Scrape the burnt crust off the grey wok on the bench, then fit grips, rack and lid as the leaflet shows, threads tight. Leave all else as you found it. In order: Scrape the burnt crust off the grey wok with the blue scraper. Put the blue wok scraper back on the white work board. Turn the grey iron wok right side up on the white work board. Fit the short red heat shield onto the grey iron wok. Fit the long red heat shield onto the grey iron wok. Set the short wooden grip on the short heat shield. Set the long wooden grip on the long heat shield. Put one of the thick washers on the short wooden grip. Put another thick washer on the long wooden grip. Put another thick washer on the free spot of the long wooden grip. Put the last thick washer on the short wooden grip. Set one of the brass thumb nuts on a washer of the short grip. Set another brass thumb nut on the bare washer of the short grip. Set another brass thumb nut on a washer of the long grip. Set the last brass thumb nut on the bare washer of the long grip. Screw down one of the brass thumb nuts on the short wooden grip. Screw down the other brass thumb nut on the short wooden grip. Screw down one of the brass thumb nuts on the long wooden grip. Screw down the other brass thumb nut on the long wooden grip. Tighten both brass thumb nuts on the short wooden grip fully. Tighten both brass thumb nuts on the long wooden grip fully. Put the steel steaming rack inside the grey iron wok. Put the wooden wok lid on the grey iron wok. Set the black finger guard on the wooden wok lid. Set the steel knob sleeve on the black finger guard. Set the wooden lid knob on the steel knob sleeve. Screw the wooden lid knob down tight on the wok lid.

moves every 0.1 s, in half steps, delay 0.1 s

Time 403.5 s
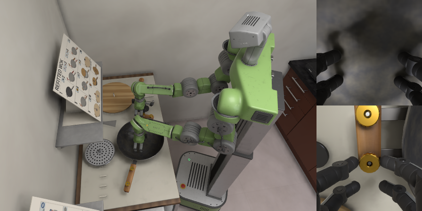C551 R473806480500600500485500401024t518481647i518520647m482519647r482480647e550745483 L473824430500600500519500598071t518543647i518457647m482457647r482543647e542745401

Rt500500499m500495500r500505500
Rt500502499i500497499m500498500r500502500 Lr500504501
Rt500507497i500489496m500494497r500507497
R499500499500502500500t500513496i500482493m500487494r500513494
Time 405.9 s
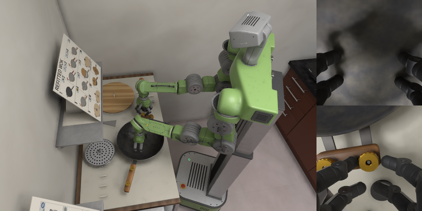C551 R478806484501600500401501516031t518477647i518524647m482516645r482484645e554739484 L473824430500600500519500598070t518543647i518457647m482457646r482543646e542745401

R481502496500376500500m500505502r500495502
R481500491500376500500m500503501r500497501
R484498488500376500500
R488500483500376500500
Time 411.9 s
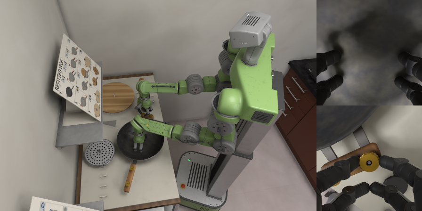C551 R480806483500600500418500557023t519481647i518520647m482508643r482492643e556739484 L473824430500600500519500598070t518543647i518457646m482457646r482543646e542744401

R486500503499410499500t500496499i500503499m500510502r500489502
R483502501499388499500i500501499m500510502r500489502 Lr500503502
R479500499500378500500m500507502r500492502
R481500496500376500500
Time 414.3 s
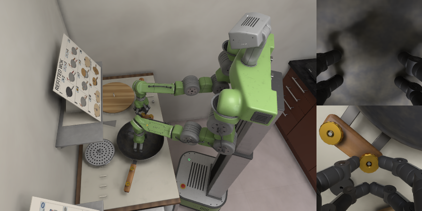C551 R476806483500600500408500461019t519482646i518517646m482506643r482494643e552741484 L473824430500600500519500598070t518543647i518457647m482457646r482543647e542744401

R518500501501622499500t500510496i500485494m500494497r500506497
R516500498500606500500t500504499i500495499m500498499r500502499
R513500495500582500500t500499500i500501500m500501500r500499500
R508500497500548500500t500499500m500501500r500499500 Lr500503501
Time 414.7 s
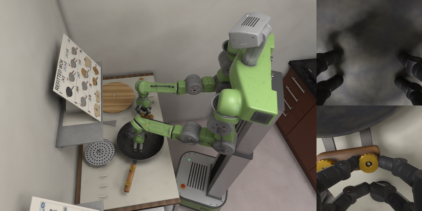C551 R479806483500600500409500541020t519482647i518517646m482506643r482494643e556739484 L473824430499600500519500598070t518543647i518457646m482457646r482543647e542744401

R503500500501514499500t500499500i500502500m500502500r500498500
R496500502501474499500t500498500i500502500m500502500r500498500
R492500503500440500500t500497499i500503499m500504500r500496500 Lm500496501
R486500503500410500500m500503500r500497500 Lr500503501
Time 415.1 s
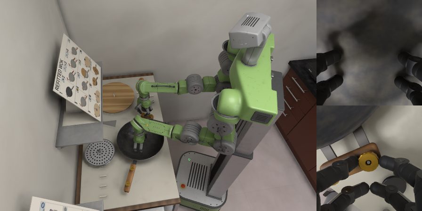C551 R480806483500600500415500553025t519479647i518520647m482508643r482492643e556738484 L473824430499600500519500598071t518543647i518457646m482457646r482543646e542744401

R483502503500388500500t500499500i500501500m500509502r500491502
R482500499500378500500m500509503r500490503
R481500496500376500500m500509503r500491503
R483500492500376500500
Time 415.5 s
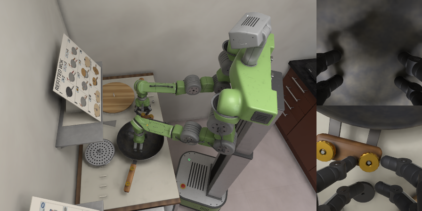C551 R477806484500600500401500484029t519477646i518522646m482516645r482484645e553741484 L473824430499600500519500598071t518543647i518457646m482457646r482543646e542744401

R484500488500376500500m500503501r500497501
R488500483500376500500
R492500482500380500500t499503500i500498500m500498500r500502500
R495500485500396500500t499508500i500492500m500495500r500505500
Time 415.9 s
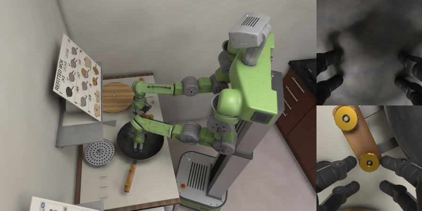C551 R473806481500600500459500409029t519477647i518522646m482521647r482478646e550743483 L473824430499600500519500598071t518543647i518457646m482457646r482543646e542744401

R498500487500418500500t500510500i500490500 Lm500497501
R498500493500454500500t500505500i500499500m500495500r500505500
Rt500499499i500501499m500495500r500505500
Rt500499499m500495500r500505500 Lm500497502
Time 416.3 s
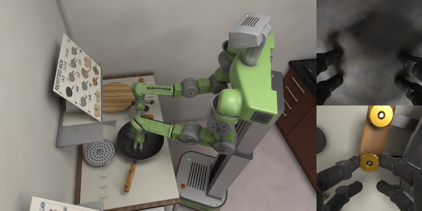C551 R473806479500600500505500400020t519483648i518519648m482517647r482483646e550744482 L473824430499600500519500598070t518543647i518457646m482457646r482543646e542744401

Rt500508498i500489497m500494498r500506498
Rt500514496i500481494m500488494r500511494
R500500500500506500500t500517494i500476491m500484492r500515492
R500500503500528500500m500489494
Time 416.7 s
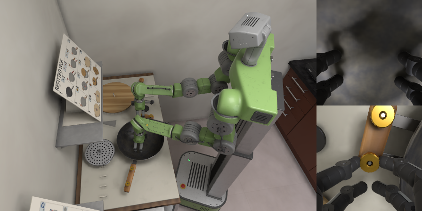C551 R473806479500600500505500400018t519484647i518518647m482506643r482493643e550745482 L473824430499600500519501598070t518543647i518457647m482457647r482543646e542744401

R502500507500558500500r500509496 Lm500497501
R505500513500588500500i500478491m500492496e503496506 Lr500502502
R508500515500610500500e506496505
R510500515500622500500e509492505 Le506518497
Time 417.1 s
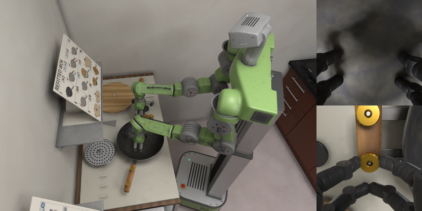C551 R474806481500600500460500408017t518484647i518518647m482505643r482494643e550744483 L473824430500600500519500598070t518543647i518457647m482457647r482543646e542744401

R513500512500624500500e511490505
R514500508500624500500
R517500505500624500500
R518500501500624500500
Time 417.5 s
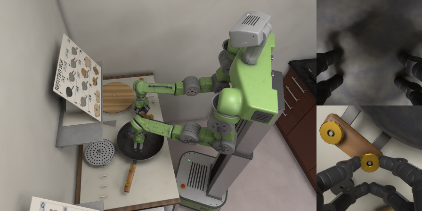C551 R476806484500600500408500461018t518484647i518518647m482505643r482494643e553742484 L473824430500600500519500598070t518543647i518457647m482457647r482543647e542744401

R517500499500620500500t500512495i500483494m500494497r500507497
R514500497500604500500t500504498i500494498m500498499r500502499 Lr500503501
R510500495500584500500t500499500i500501500m500501500r500499500
R506500497501548499500t500499500m500501500
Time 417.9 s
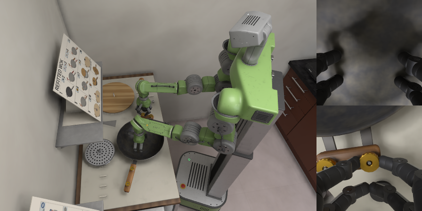C551 R480806483500600500412500547019t518483647i518518647m482506643r482493643e557739484 L473824430500600500519500598070t518543647i518457647m482457647r482543647e542744401

R501500499500514500500t500499500i500502500m500502500r500498500
R496500502500474500500t500498500i500502500m500502500r500498500
R492500503499440499500t500495500i500505500m500508501r500493501
R486500503500410500500t500496499m500511502r500490502
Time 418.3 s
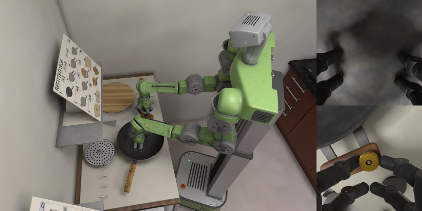C551 R480806483500600500413500548024t518480647i518520647m482509643r482491643e556739484 L473824430500600500519500598070t518543647i518457647m482457647r482543647e542744401

R482500502500388500500i500501500m500510503r500490503
R482500499500378500500m500507503r500492503
R481500496500376500500m500505502 Li500500499m500497500
R483502492500376500500e483518498 Le506508497
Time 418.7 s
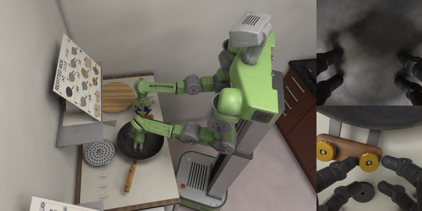C551 R477806484500600500401500484030t518477646i518523647m482519646r482481646e553740484 L473824430500600500519500598070t518543647i518457647m482457647r482543647e542744401

R484500488500376500500r500498500e484518496 Le506506497
R488500483500376500500t500501500 Lm500498501
R491498483500380500500t500502500i500497500m500497500r500503500 Li500500501
R495500485500396500500t500508500i500494500m500495500r500507500
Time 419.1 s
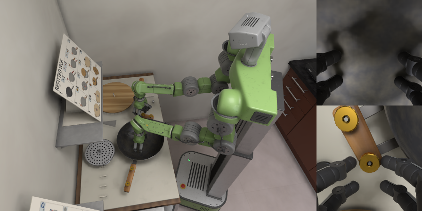C551 R473806481500600500459500409029t518477646i518522647m482522647r482478647e550744483 L473824430500600501519499598070t518543647i518457646m482456646r482543646e542744401

R498500487500418500500t500510500m500495500r500505500
R500500492500452500500t500504500i500499500m500495500r500505500
Rt500498500m500495500r500505500
Rt500504499i500493498m500496499r500504499
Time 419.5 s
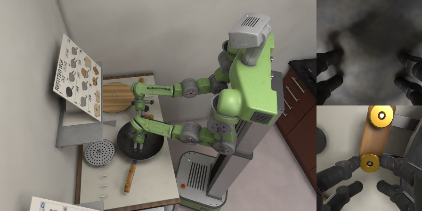C551 R473806479500600500507500400021t518482647i518520647m482516647r482484647e549745482 L473824430499600500519500598070t518543647i518457646m482457646r482543646e542744401

Rt500511497i500486495m500490496r500510496 Li500499501
R500500500500506500500t500516494i500479492m500484492r500515492 Lm500498502
R500500503500530500500t500516493i500479491m500485493r500515493
R500500508500560500500i500479491m500491495r500509495
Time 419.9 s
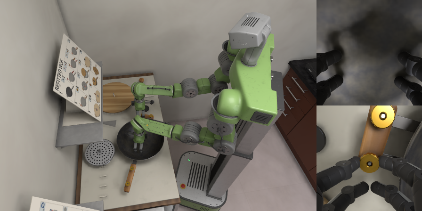C551 R473806479500600500505500400018t518484647i518518647m482507643r482494643e549745482 L473824430499600500519500598070t518543647i518457647m482457646r482543646e542744401

R503500511500590500500
R506500514500610500500r500508496 Li500499500m500499501
R509500514500622500500
R513500512500624500500
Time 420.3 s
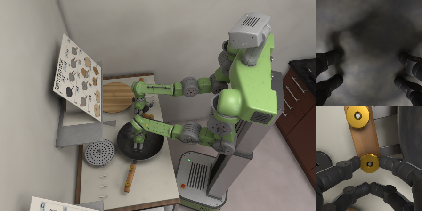C551 R474806482500600500451500413018t518484647i518518647m482506642r482494642e550743483 L473824430499600500519500598070t518543647i518457647m482457647r482543646e542744401

R516500509500624500500e516494504
R517500505500624500500e517496502 Li500498500e504516498
R518500501501624499500
R518500498501622499500t500511496i500484494m500494497r500506497
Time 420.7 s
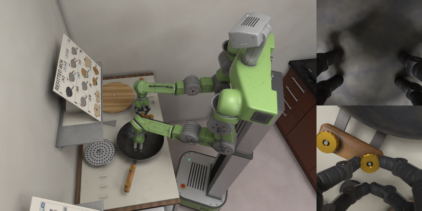C551 R477806484500600500400500493018t518484647i518518647m482506642r482494642e554741484 L473824430500600500519500598070t518543647i518457647m482457647r482543647e542744401

R514500497500606500500t500504498i500494498m500498499r500502499
R510500495500582500500t500499500i500501500m500501500r500499500 Lr500502501
R506500497500546500500t500499500m500501500r500499500 Lm500498500
R501500499500512500500t500499500i500502500m500502500r500498500
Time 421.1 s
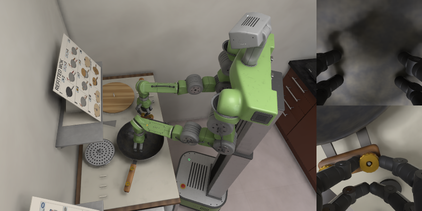C551 R480806483500600500415500553020t518482647i518518647m482507643r482493643e556739484 L473824430500600500519500598070t518543647i518457647m482457647r482543647e542745401

R496500502500474500500t500499500i500502500m500502500r500498500 Li500499500
R492500503500442500500t500495500i500505500m500508501r500492501
R487500505500410500500t500496499i500504499m500510502r500490502 Lm500499501
R484502502500388500500i500501500m500510503r500490503
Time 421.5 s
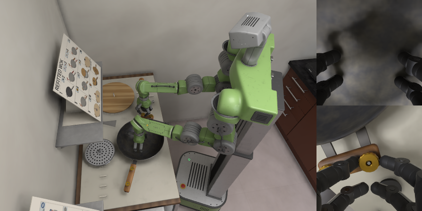C551 R479806483500600500409500542026t518480647i518522647m482510643r482490643e556739484 L473824430499600500519500598071t518543647i518456646m482457646r482543646e542745401

R482500499500378500500m500507503r500492503
R481500496500376500500i500499500m500505502
R483500492500376500500
R484500488500376500500
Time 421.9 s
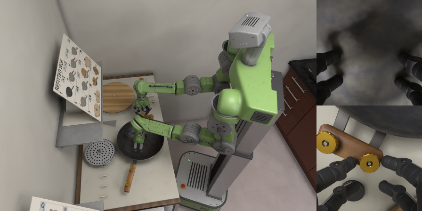C551 R475806483500600500412500453030t518477646i518523647m482521647r482479646e552742484 L473824430499600500519500598071t518543647i518456646m482457646r482543646e542745401

R488500483500376500500r500499500 Li500500501r500502502
R491500483500380500500t500502500i500497500m500497500r500503500
R495500485500396500500t500507500i500492500m500495500r500505500
R497500486500418500500t500511500i500490500m500495500 Lm500499501
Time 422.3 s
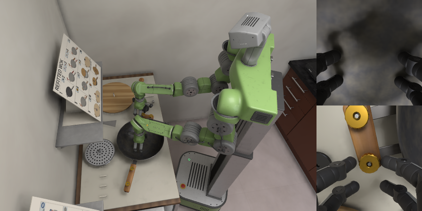C551 R473806480500600500478500403027t518478646i518521647m482521647r482480647e550744483 L473824430499600500519500598071t518543647i518457647m482457646r482543647e543745401

R500500492500454500500t500504500i500498500m500495500r500505500
Rt500499500i500501499m500495500r500505500 Li500501500
Rt500503499i500495499m500498500r500501500
Rt500509497i500487496m500493497r500507497 Lr500502501
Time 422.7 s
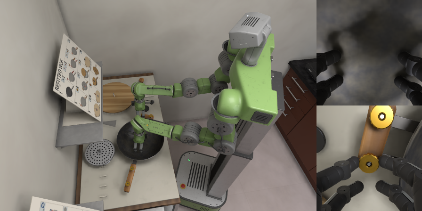C551 R473806479501600500506500400023t518481647i518520647m482515647r482486647e549744482 L473824430499600500519500598071t518543647i518457647m482457647r482543647e542745401

Rt500514495i500480493m500486494r500514494
R499500501500506500500t500517494i500477491m500483492r500517492
R499500504500528500500r500511495 Lm500499501
R500500508500558500500t500515494m500491496e502502504 Le504508498
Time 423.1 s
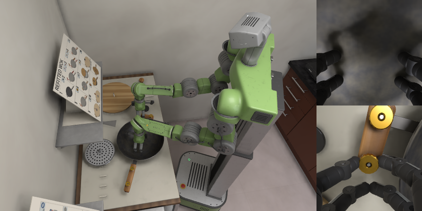C551 R473807479501600500504500400018t518483647i518517647m482506643r482494643e549744482 L473824430500600500519500598071t518543647i518457647m482457647r482543647e542745401

R502500513500588500500
R505500515500610500500
R510500515500620500500
R515500514500624500500
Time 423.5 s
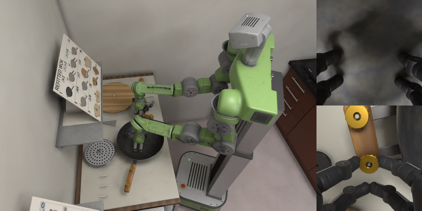C551 R474807482500600500442500419018t518483647i518518647m482506643r482494643e551743484 L473824430500600500519500598071t518543647i518457647m482457647r482543647e542744401

R514500511501624499500
R517500508501624499500 Li500501500r500501501
R519500504501624499500
R520500499500622500500t500511496i500482493m500493497r500506497e520494499
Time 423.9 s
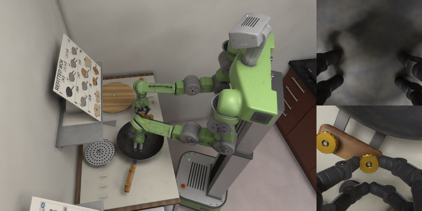C551 R477806483501600500402500482018t518483647i518518647m482506643r482494643e553740484 L473824430500600500519500598070t518543647i518457647m482457646r482544647e542744401

R515500495500604500500t500504499i500494498m500498499r500502499
R513500495500582500500t500499500i500501500m500501500r500499500
R507500496501548499500t500499500i500501500r500499500
R501502499500514500500t500498500i500502500m500502500r500498500
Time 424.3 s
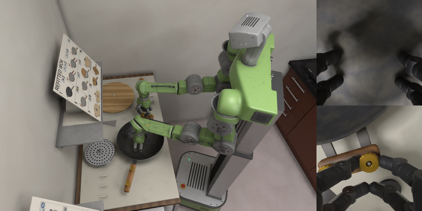C551 R480806483500600500415500552020t518482647i518519647m482507643r482493643e556739484 L473824430500600500519500598070t518543647i518457646m482457646r482544646e542744401

R496500502500474500500t500498500i500502500m500502500r500498500
R492500503500440500500t500495500i500505500m500508501r500492501
R486498503500408500500t500497499i500503499m500511502r500490502
R483502503500388500500m500511502r500490502 Lr500500501
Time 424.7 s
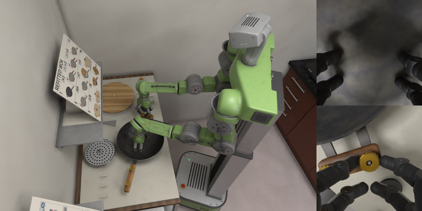C551 R479807483500600500406500535028t518478647i518522648m482512644r482488644e555740484 L473824430500600500519500598070t518543647i518457646m482457646r482543646e542744401

R480500501500378500500m500508502r500493502
R481500496500378500500r500495501
R484500491500376500500r500497501
R485500486500376500500i500499500
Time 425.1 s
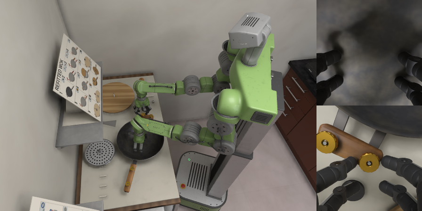C551 R476807484500600500407500463030t518478646i518523647m482521646r482479646e552741484 L473824430500600500519500598070t518543647i518457646m482457646r482543646e542744401

R487500485500376500500
R491500483500380500500t500502500i500497500m500498500r500502500
R495500485500396500500t500508500i500492500m500492500r500508500 Lr500500502
R497500486500418500500t500501500i500498500m500499500r500501500
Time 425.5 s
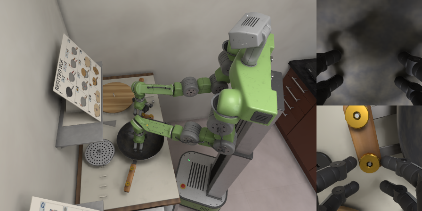C551 R473807480500600500477500403026t518479646i518521647m482521646r482479646e550744483 L473824430500600500519500598070t518543647i518457646m482457646r482543646e542744401

R498500493500452500500t500505499i500492498m500492498r500508498 Lm500499502
R500500497t500509496i500485494m500487495r500513495
Rt500514494i500479491m500481492r500519492
Rt500513495m500486494r500514494 Lm500499501r500500501
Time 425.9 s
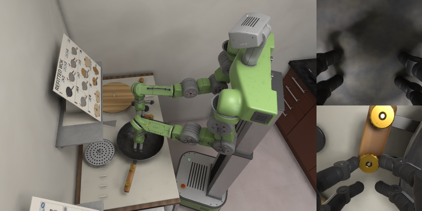C551 R473807479500600500507500400019t518482646i518517646m482512644r482488644e550745482 L473824430500600500519500598070t518543647i518457647m482457647r482543647e542744401

Ri500480492m500492497r500508497
Li500499500
R500498500
R500496500
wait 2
R502498504500528500500
